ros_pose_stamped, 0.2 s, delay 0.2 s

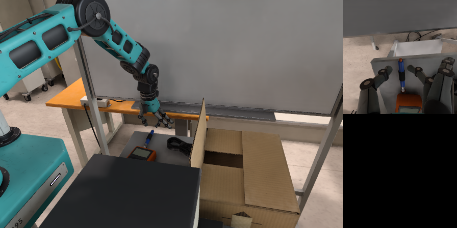R 233 537 735, 0 0 -100, 100 -2 0, 29, tips 0 -23 122, 19 84 111, 0 21 123, -19 85 109. Camera 509 -192 1270, -21 82 -53, 97 23 -4
pose: {position: {x: 0.2327, y: 0.5371, z: 0.7348}, orientation: {x: 0.714, y: 0.701, z: 0.000, w: 0.000}}
gripper: {position: 0.0294}
thumb: {thumb_x: 0.0000, thumb_y: -0.0229, thumb_z: 0.1219}
index: {index_x: 0.0193, index_y: 0.0836, index_z: 0.1108}
middle: {middle_x: 0.0000, middle_y: 0.0213, middle_z: 0.1230}
ring: {ring_x: -0.0193, ring_y: 0.0854, ring_z: 0.1093}

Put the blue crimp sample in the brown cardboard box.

pose: {position: {x: 0.2324, y: 0.5377, z: 0.7265}, orientation: {x: 0.712, y: 0.702, z: 0.001, w: 0.000}}
gripper: {position: 0.0302}
thumb: {thumb_x: 0.0000, thumb_y: -0.0227, thumb_z: 0.1219}
index: {index_x: 0.0193, index_y: 0.0865, index_z: 0.1079}
middle: {middle_x: 0.0000, middle_y: 0.0213, middle_z: 0.1231}
ring: {ring_x: -0.0193, ring_y: 0.0865, ring_z: 0.1082}
